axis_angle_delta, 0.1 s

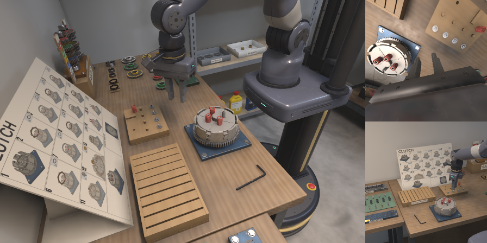R 503 90 996, 1 1 -100, 71 -71 0, 30. Base. Camera 635 631 1344, -20 -75 -63, -95 31 -8

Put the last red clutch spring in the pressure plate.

position: 3.9 -3.3 -1.2; rotation: -0.77 -0.64 -0.05 0.3
base: 0.0 0.0 0.0
